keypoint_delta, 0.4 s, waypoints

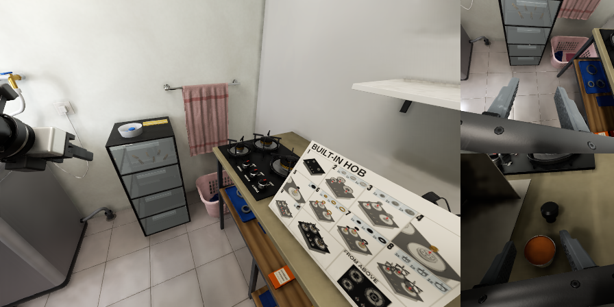R 492 488 370, -57 55 61, 73 0 68, 64. L -364 214 331, -10 71 70, 99 1 14, 53. Base. Camera 540, 0 53 85, 100 0 0

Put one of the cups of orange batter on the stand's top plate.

R499520500 L500500500 B500500500
